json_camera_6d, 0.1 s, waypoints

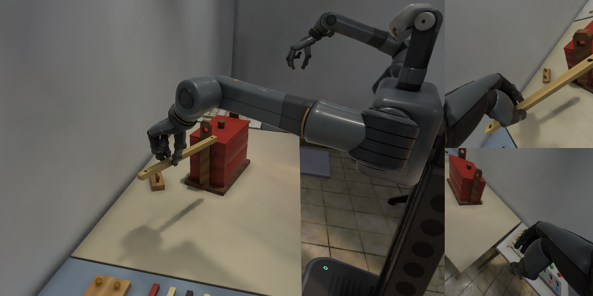R 345 -374 1467, -3 89 46, -100 -2 -3, 30, tips 16 23 123, 26 70 124, 6 70 124, -13 40 66. L -131 26 819, -2 88 47, 82 29 -50, 11, tips 16 -33 124, 25 -60 125, 6 -61 124, -14 -43 56. Base. Camera 636, 4 -89 -46
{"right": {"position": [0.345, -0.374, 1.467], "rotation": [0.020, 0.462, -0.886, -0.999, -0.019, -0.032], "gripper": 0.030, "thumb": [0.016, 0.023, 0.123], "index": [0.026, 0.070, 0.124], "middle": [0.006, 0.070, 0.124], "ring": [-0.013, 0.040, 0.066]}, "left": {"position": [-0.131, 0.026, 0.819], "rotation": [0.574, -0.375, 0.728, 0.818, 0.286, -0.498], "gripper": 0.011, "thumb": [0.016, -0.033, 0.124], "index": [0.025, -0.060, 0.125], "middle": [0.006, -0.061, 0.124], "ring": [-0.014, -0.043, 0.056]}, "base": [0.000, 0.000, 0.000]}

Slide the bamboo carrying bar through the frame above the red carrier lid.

{"right": {"position": [0.344, -0.374, 1.467], "rotation": [0.018, 0.466, -0.885, -0.999, -0.022, -0.032], "gripper": 0.030, "thumb": [0.016, 0.023, 0.123], "index": [0.025, 0.070, 0.124], "middle": [0.006, 0.070, 0.124], "ring": [-0.013, 0.041, 0.066]}, "left": {"position": [-0.141, 0.019, 0.829], "rotation": [0.463, -0.411, 0.785, 0.886, 0.236, -0.398], "gripper": 0.000, "thumb": [0.020, -0.052, 0.117], "index": [0.024, -0.050, 0.122], "middle": [0.006, -0.053, 0.121], "ring": [-0.013, -0.043, 0.056]}, "base": [0.000, 0.000, 0.000]}
